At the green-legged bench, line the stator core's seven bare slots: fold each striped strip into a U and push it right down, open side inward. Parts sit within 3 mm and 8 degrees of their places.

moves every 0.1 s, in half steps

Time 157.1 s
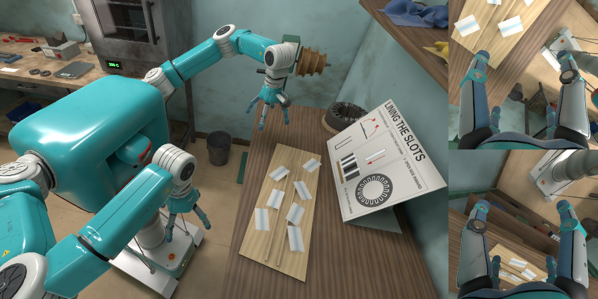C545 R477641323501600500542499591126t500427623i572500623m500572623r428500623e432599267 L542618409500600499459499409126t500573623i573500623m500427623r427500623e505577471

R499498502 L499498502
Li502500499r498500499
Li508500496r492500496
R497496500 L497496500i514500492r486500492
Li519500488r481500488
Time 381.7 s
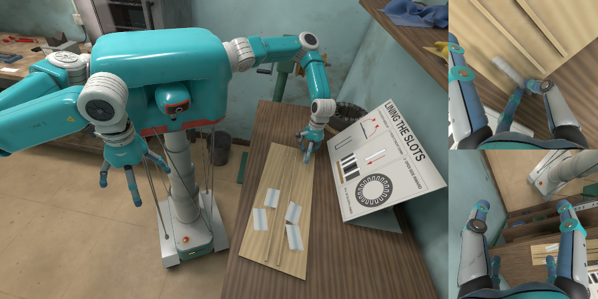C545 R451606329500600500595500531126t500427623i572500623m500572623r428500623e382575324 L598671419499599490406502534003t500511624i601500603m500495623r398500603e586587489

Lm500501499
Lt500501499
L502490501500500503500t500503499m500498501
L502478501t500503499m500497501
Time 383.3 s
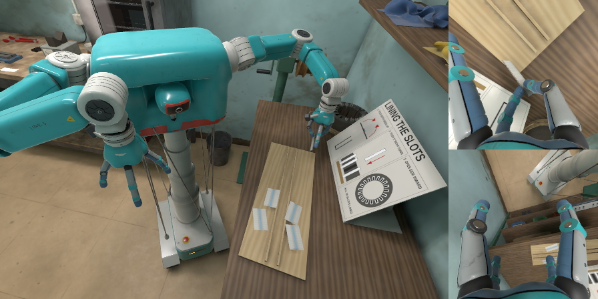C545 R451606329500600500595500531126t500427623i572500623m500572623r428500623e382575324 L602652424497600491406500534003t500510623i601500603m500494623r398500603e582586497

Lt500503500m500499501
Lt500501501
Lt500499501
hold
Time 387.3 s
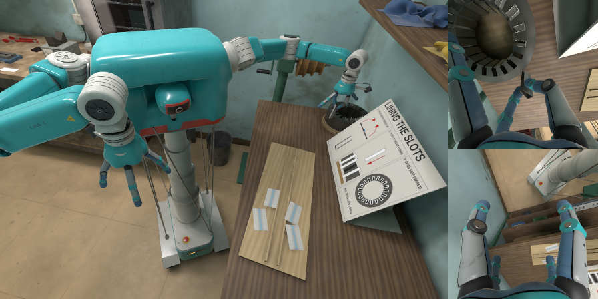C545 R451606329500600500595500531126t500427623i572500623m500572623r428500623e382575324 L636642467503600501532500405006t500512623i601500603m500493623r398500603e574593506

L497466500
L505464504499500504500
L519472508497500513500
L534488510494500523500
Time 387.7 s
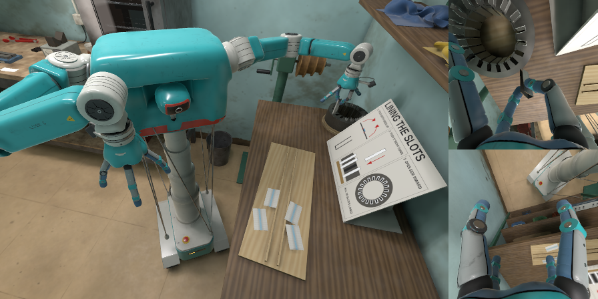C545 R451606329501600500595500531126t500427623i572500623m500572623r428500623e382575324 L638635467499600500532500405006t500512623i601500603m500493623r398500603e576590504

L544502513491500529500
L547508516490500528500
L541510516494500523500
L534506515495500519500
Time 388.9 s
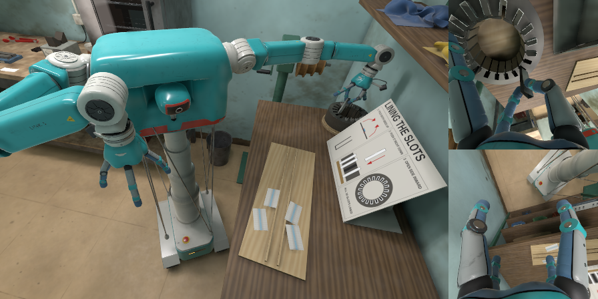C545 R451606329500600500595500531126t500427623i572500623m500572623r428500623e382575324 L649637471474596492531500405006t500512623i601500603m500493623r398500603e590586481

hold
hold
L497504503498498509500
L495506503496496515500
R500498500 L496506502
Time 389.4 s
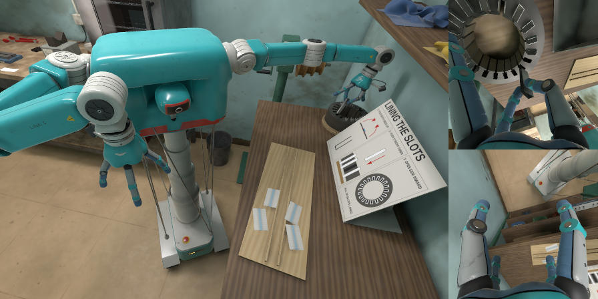C545 R451606329501600500595500531126t500427623i572500623m500572623r428500623e382575324 L648638471469595489533500406006t500512623i601500603m500493623r398500603e592587476

L499508502
L497510503
L499506502
L502502501
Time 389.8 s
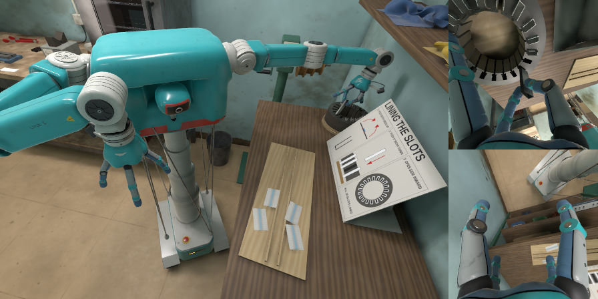C545 R451606329501600500595500531126t500427623i572500623m500572623r428500623e382575324 L648640471468594489533500406006t500512623i601500603m500493623r398500603e592588475

hold
hold
hold
L502500501497508500500
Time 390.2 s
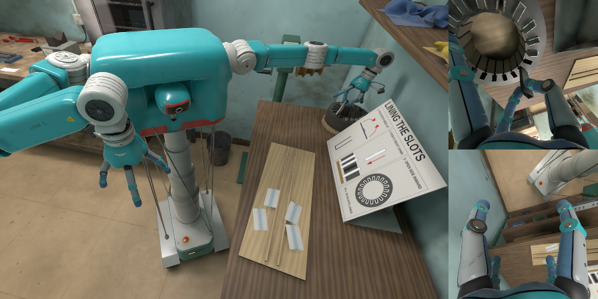C545 R451606329500600500595500531126t500427623i572500623m500572623r428500623e382575324 L648640471468594489533500406006t500512623i601500603m500493623r398500603e592588474

L504502501496514499500
L507502501497512497500
L507500504498508499500
L503498503498506499500
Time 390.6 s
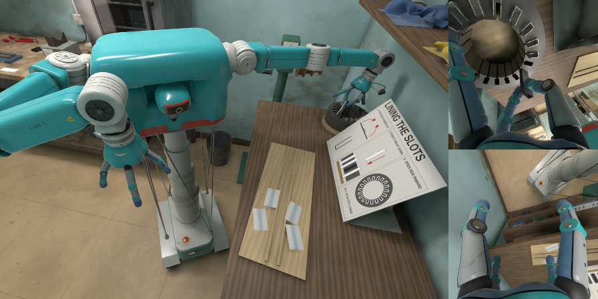C545 R451606329500600500595500531126t500427623i572500623m500572623r428500623e382575324 L649641471468594489525498403006t500512623i601500603m500493623r398500603e594588468

hold
hold
hold
hold
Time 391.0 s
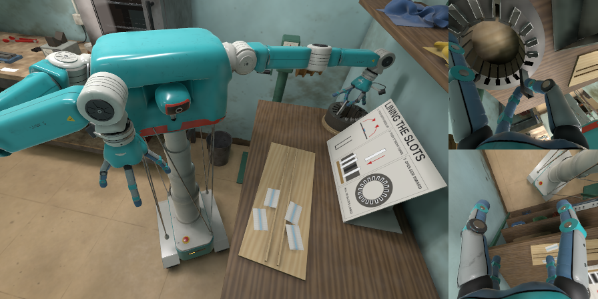C545 R451606329500600500595500531126t500427623i572500623m500572623r428500623e382575324 L649641471469594490524497403006t500512623i601500603m500493623r398500603e594588468

L499500502501496498500
L496502505
L493502505503496497500
L494502501502496494500
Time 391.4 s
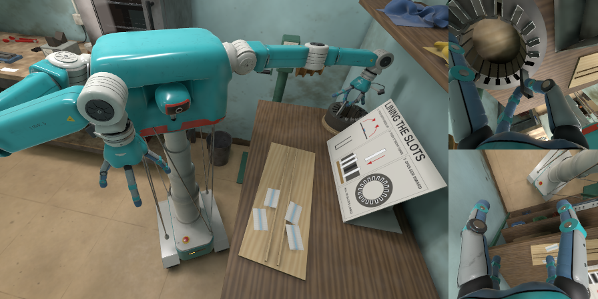C545 R451606329500600500595500531126t500427623i572500623m500572623r428500623e382575324 L649641472470595490526498403006t500512623i601500603m500493623r398500603e592589474

L491502498503496490500
L490502497503498487500
L487504500503498487500e476486558
L487506500503498487500e473486551
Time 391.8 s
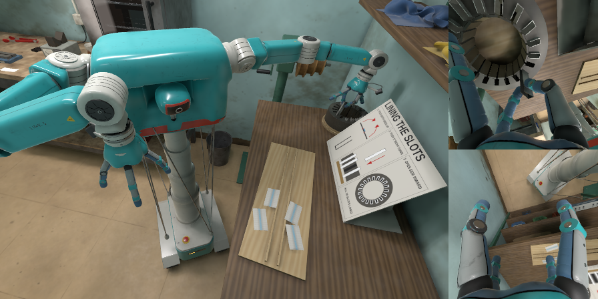C545 R451606329500600500595500531126t500427623i572500623m500572623r428500623e382575324 L647643471479597493528499404006t500512623i601500603m500493623r398500603e587587487

L487508497503498487500
L490510497503498487500
L493514499503498490500
L493514499502498491500
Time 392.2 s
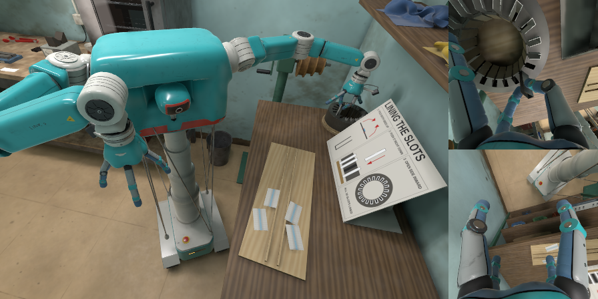C545 R451606329500600500595500531126t500427623i572500623m500572623r428500623e382575324 L645645471488599495529499404006t500512623i601500603m500493623r398500603e583586495

L496514499502500494500
L496514499501500496500
L496516499500498497500
L497514503501496498500
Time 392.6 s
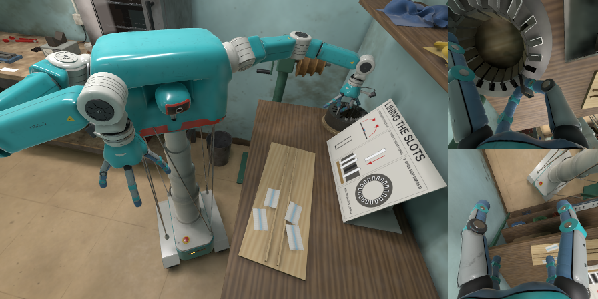C545 R451606329500600500595500531126t500427623i572500623m500572623r428500623e382575324 L645649471492600496530499405006t500512623i601500603m500493623r398500603e581588497

hold
L500500500
hold
hold
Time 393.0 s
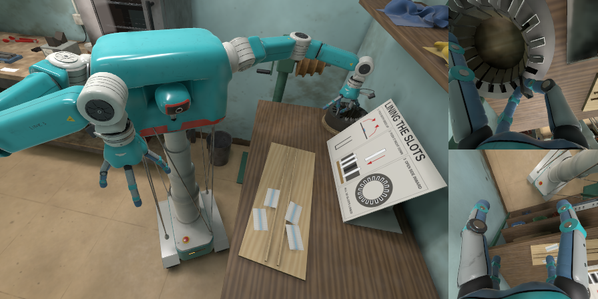C545 R451606329500600500595500531126t500427623i572500623m500572623r428500623e382575324 L645650471492600497531500405006t500512623i601500603m500493623r398500603e581588497

L499498502m500501500
hold
Lt500501500i495500505m500493500r505500505
L503498500t500502500m500491500
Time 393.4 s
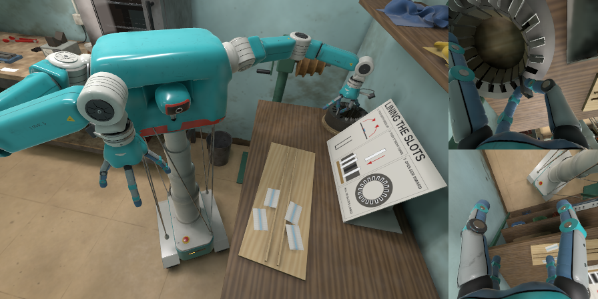C545 R451606329500600500595500531126t500427623i572500623m500572623r428500623e382575324 L645650471492600497531500405007t500512623i601500604m500492623r399500604e581588497

L504498498m500493500
Lm500497500r502500502
L501496498
L500484500
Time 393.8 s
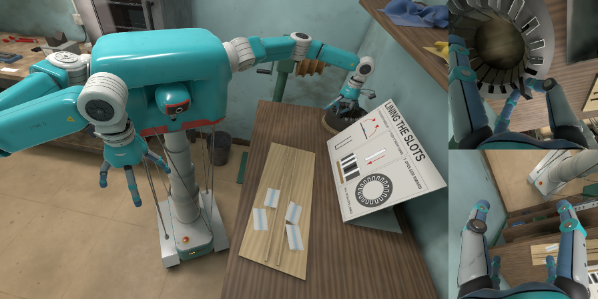C545 R451606329500600500595500531126t500427623i572500623m500572623r428500623e382575324 L645650470492600497531500405014t500514623i597500608m500486623r403500608e582588497

L500474500
L499470502
L499472502
L493480505509500505500
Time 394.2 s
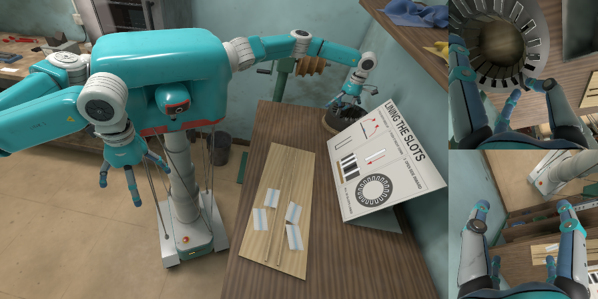C545 R451606329500600500595500531126t500427623i572500623m500572623r428500623e382575324 L645644470492600497531500405014t500514623i597500608m500486623r403500608e582586497

L488486508521502509500
L487488510525502513500
L487490510524502512500
L492502506515502507500
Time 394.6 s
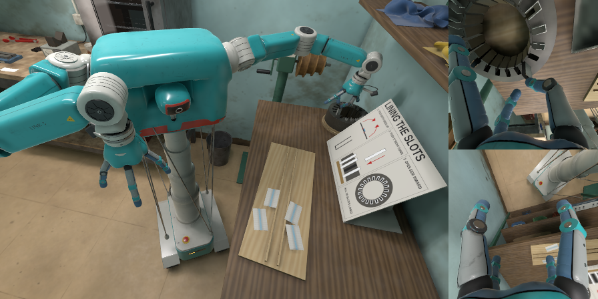C545 R451606329500600500595500531126t500427623i572500623m500572623r428500623e382575324 L642642472484598513529517406014t500514623i597500608m500486623r403500608e584581493

L496514505
L499522502
L499524502
L499522502
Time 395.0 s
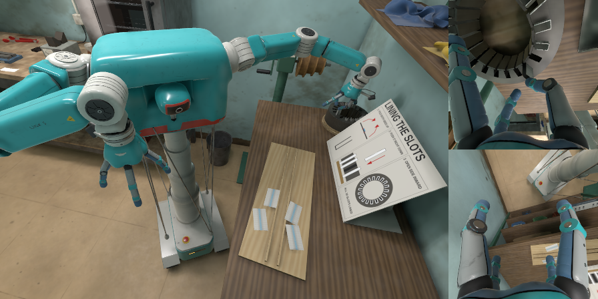C545 R451606329500600500595500531126t500427623i572500623m500572623r428500623e382575324 L642647473483597516529520406014t500514623i597500608m500486623r403500608e585583492

L500520500
L500518500
L499514502
L499508502
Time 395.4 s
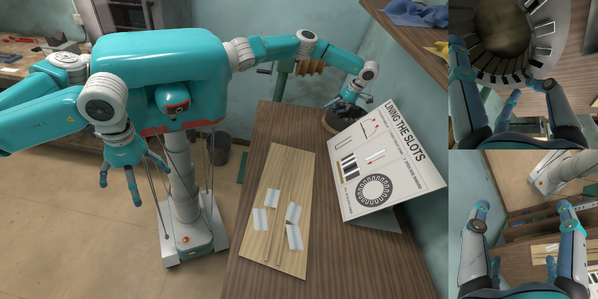C545 R451606329500600500595500531126t500427623i572500623m500572623r428500623e382575324 L642651472483597516529520406014t500514623i597500608m500486623r403500608e585585491

L499506502
hold
L496504502t500503501
hold
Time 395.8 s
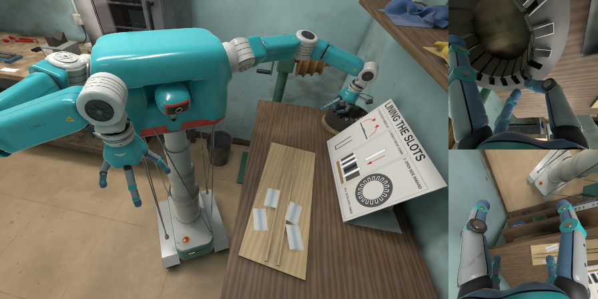C545 R451606329501600500595500531126t500427623i572500623m500572623r428500623e382575324 L642651472483597515529520406012t500511622i597500608m500486623r403500608e585585491

L495502503t500504502
L496492502t500505503
L497482503t500505503
L505474504t500504502
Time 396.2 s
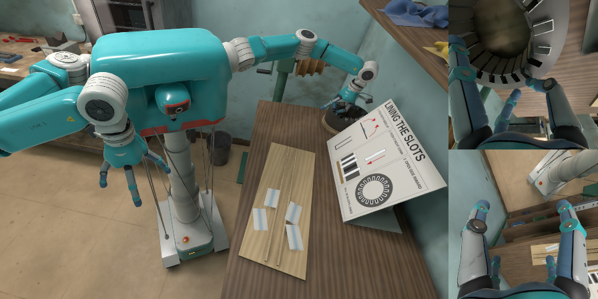C545 R451606329500600500595500531126t500427623i572500623m500572623r428500623e382575324 L641650472483597515529520406016t500515624i597500608m500486623r403500608e585584492

L511472506t500500499
L512470505t500498499
L513470503
L518464507
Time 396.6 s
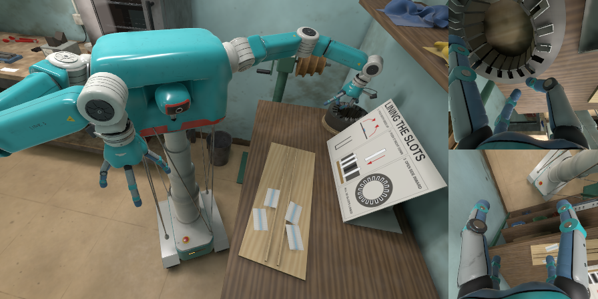C545 R451606329500600500595500531126t500427623i572500623m500572623r428500623e382575324 L644644473483597515529520406015t500514623i597500608m500486623r403500608e586582490

L521460509
L515472507
L506488502
hold
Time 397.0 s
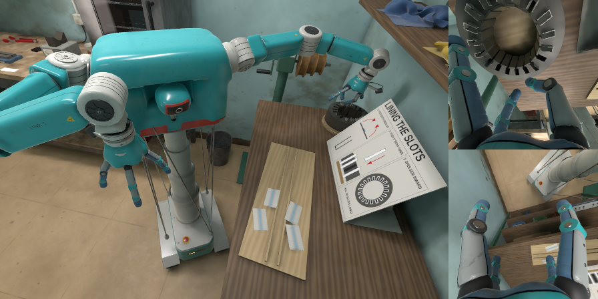C545 R451606329500600500595500531126t500427623i572500623m500572623r428500623e382575324 L647639474483597515529520406015t500514623i597500608m500486623r403500608e587579488

hold
hold
L503508497487500494500
L508518494475498487500
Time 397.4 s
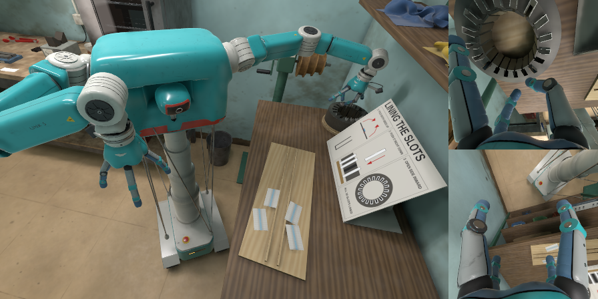C545 R451607329500600500595500531126t500427623i572500623m500572623r428500623e382575324 L647640473484598512529516406015t500514623i597500608m500486623r403500608e587580489

L508524494470496486500
L508522494470496486500
L506524492470498486500
L505524494470498486500
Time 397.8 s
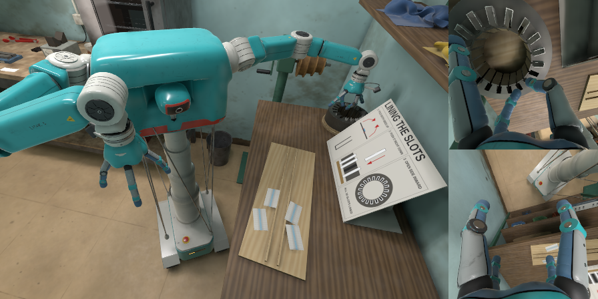C545 R451606329500600500595500531126t500427623i572500623m500572623r428500623e382575324 L650646471496599487532489406015t500514623i597500608m500486623r403500608e582586496

L503526497470498486500
L498526499470498486500
L497524500472496484500
L497520500475496487500
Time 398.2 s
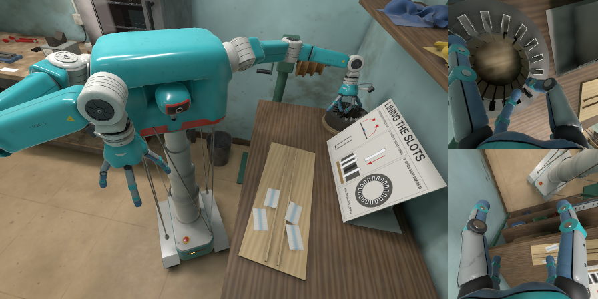C545 R451606329500600500595500531126t500427623i572500623m500572623r428500623e382575324 L650651471507595469531468410015t500514623i597500608m500486623r403500608e576595503

L497512500484498492500
L499504502
hold
hold
hold
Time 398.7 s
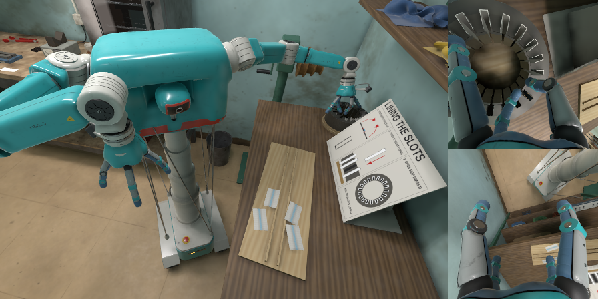C545 R451606329500600500595500531126t500427623i572500623m500572623r428500623e382575324 L650653471510592462531461413015t500514623i597500608m500486623r403500608e573598506

L496498499
L491498498
L491498498
L494498498
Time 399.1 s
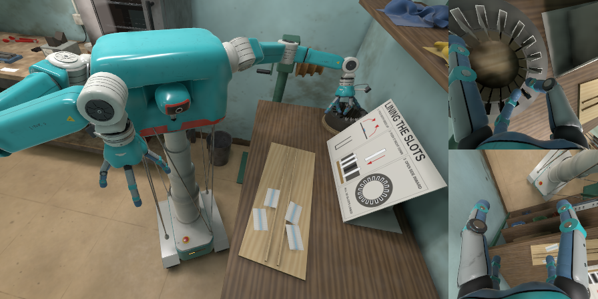C545 R451606329500600500595500531126t500427623i572500623m500572623r428500623e382575324 L648653470510592462531461413015t500514623i597500608m500486623r403500608e572598507

L496498499
hold
L498498499
L498498496
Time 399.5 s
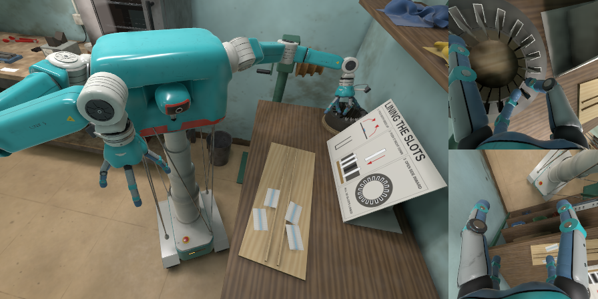C545 R451606329500600500595500531126t500427623i572500623m500572623r428500623e382575324 L648653470510592462531461413015t500514623i597500608m500486623r403500608e572598507

L499498494
hold
L500498497
L500498497
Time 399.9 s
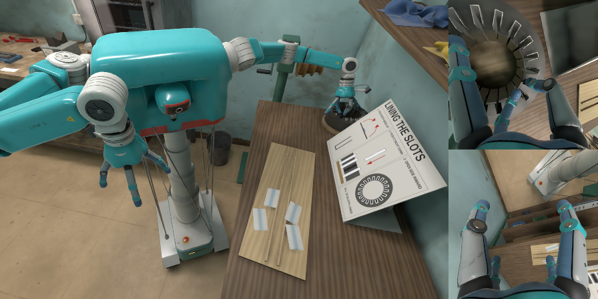C545 R451606329500600500595500531126t500427623i572500623m500572623r428500623e382575324 L648653469510592462531461413015t500514623i597500608m500486623r403500608e572598507

hold
hold
hold
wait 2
L498498499
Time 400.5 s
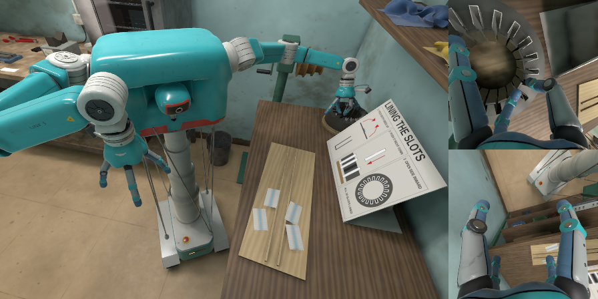C545 R451606329500600500595500531126t500427623i572500623m500572623r428500623e382575324 L648653469510592462531461413015t500514623i597500608m500486623r403500608e572598507

hold
hold
hold
L497498500m500501500
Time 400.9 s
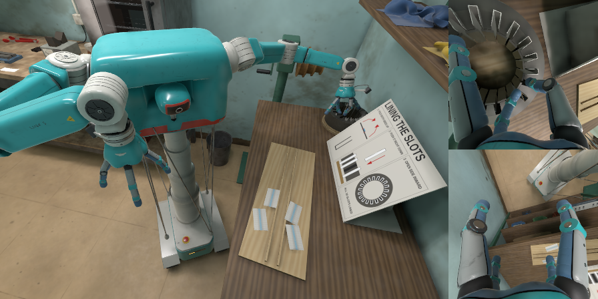C545 R451606329500600500595500531126t500427623i572500623m500572623r428500623e382575324 L648653468510592462531461413015t500514623i597500608m500486623r403500608e572598507

L496498502
L497498503
L498498506
L498498506
